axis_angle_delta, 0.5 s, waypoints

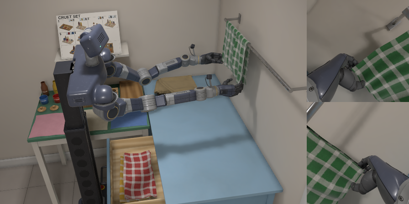R 824 44 1159, 71 71 0, 71 -71 0, 45, tips 15 17 124, 21 77 125, 4 77 125, -13 77 122, -28 79 109. L 827 326 1159, 71 -71 0, -71 -71 0, 46, tips 15 -16 125, 21 -77 126, 4 -78 126, -13 -78 122, -28 -80 109. Base. Camera 187 -1456 2117, 8 82 -57, 99 -13 -4

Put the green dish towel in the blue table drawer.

right position: -0.7 0.8 0.0; gripper: 4.5; thumb: 0.0 0.1 0.0; middle: 0.0 0.0 -0.1; ring: 0.0 0.0 0.0; little: 0.0 0.0 0.0
left position: -0.5 -0.8 0.0; rotation: -0.85 -0.44 -0.29 0.1; gripper: 4.6; thumb: 0.0 0.0 0.0; index: 0.0 0.0 0.0; middle: 0.0 0.0 0.0; ring: 0.0 0.0 0.0; little: 0.0 0.0 0.0
base: 0.0 0.0 0.0
